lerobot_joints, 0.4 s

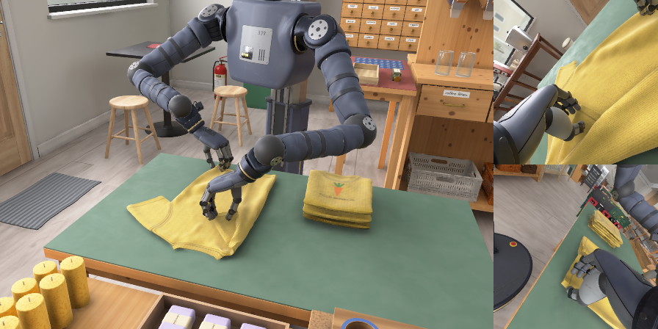R joints 54 28 -86 105 85 -53 -46, 343 39 20, -3 8 -100, -37 93 9, 25, tips 15 27 124, 21 67 125, 4 68 126, -13 68 121, -27 70 109. L joints 29 41 -30 86 75 -64 -57, 560 244 22, 15 1 -99, -37 93 -4, 22, tips 15 -28 124, 21 -66 125, 4 -66 125, -13 -67 122, -27 -68 109. Torso joints 697. Base. Camera 1229 832 583, -72 -55 -43, -62 78 3
{"right_j1.pos": 53.7, "right_j2.pos": 28.4, "right_j3.pos": -85.6, "right_j4.pos": 104.8, "right_j5.pos": 84.6, "right_j6.pos": -52.8, "right_j7.pos": -45.9, "right_grip.pos": 27, "right_thumb_x.pos": 15.1, "right_thumb_y.pos": 27.0, "right_thumb_z.pos": 123.9, "right_index_x.pos": 21.2, "right_index_y.pos": 67.3, "right_index_z.pos": 125.2, "right_middle_x.pos": 3.9, "right_middle_y.pos": 67.7, "right_middle_z.pos": 125.5, "right_ring_x.pos": -12.9, "right_ring_y.pos": 68.0, "right_ring_z.pos": 121.4, "right_little_x.pos": -27.4, "right_little_y.pos": 70.4, "right_little_z.pos": 109.5, "left_j1.pos": 28.9, "left_j2.pos": 41.0, "left_j3.pos": -30.5, "left_j4.pos": 85.9, "left_j5.pos": 74.6, "left_j6.pos": -63.7, "left_j7.pos": -56.5, "left_grip.pos": 23, "left_thumb_x.pos": 15.2, "left_thumb_y.pos": -28.3, "left_thumb_z.pos": 123.9, "left_index_x.pos": 20.8, "left_index_y.pos": -65.7, "left_index_z.pos": 125.1, "left_middle_x.pos": 4.0, "left_middle_y.pos": -65.8, "left_middle_z.pos": 125.4, "left_ring_x.pos": -12.7, "left_ring_y.pos": -66.5, "left_ring_z.pos": 121.5, "left_little_x.pos": -27.5, "left_little_y.pos": -67.9, "left_little_z.pos": 108.9, "t1.pos": 696.6, "forward.pos": 0.0, "left.pos": 0.0, "turn_left.pos": 0.0}

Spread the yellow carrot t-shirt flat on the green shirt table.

{"right_j1.pos": 53.9, "right_j2.pos": 27.9, "right_j3.pos": -86.1, "right_j4.pos": 104.8, "right_j5.pos": 83.3, "right_j6.pos": -53.0, "right_j7.pos": -44.8, "right_grip.pos": 27, "right_thumb_x.pos": 15.2, "right_thumb_y.pos": 26.1, "right_thumb_z.pos": 124.1, "right_index_x.pos": 21.1, "right_index_y.pos": 67.2, "right_index_z.pos": 125.3, "right_middle_x.pos": 3.9, "right_middle_y.pos": 67.6, "right_middle_z.pos": 124.7, "right_ring_x.pos": -12.9, "right_ring_y.pos": 67.8, "right_ring_z.pos": 121.4, "right_little_x.pos": -27.0, "right_little_y.pos": 70.7, "right_little_z.pos": 109.4, "left_j1.pos": 28.8, "left_j2.pos": 40.9, "left_j3.pos": -30.5, "left_j4.pos": 85.9, "left_j5.pos": 74.5, "left_j6.pos": -63.5, "left_j7.pos": -56.6, "left_grip.pos": 24, "left_thumb_x.pos": 15.2, "left_thumb_y.pos": -28.8, "left_thumb_z.pos": 124.0, "left_index_x.pos": 20.7, "left_index_y.pos": -65.2, "left_index_z.pos": 125.2, "left_middle_x.pos": 4.0, "left_middle_y.pos": -65.7, "left_middle_z.pos": 125.1, "left_ring_x.pos": -12.7, "left_ring_y.pos": -67.0, "left_ring_z.pos": 121.5, "left_little_x.pos": -27.4, "left_little_y.pos": -67.8, "left_little_z.pos": 108.9, "t1.pos": 696.6, "forward.pos": 0.0, "left.pos": 0.0, "turn_left.pos": 0.0}
